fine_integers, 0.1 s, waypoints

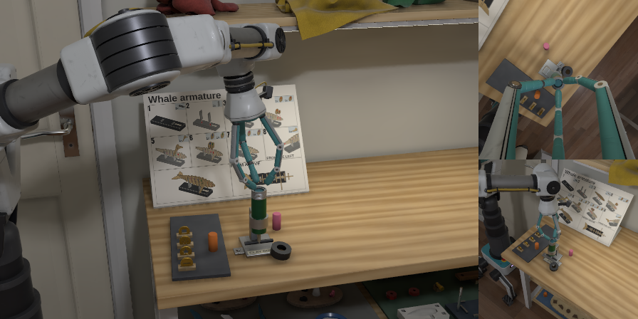R 574 -65 167, 17 -1 -98, 20 -98 5, 21, tips 0 -14 199, 15 9 199, -16 9 199. Camera 388 -1119 639, 13 92 -37, 99 -14 -1
57363,-6482,16664,30814,3244,2679,2092,0,-1416,19895,1531,926,19900,-1592,948,19915

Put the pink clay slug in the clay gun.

59116,-5947,17760,30347,5794,2949,3852,0,-2616,19895,2431,1426,19900,-2492,1448,19915
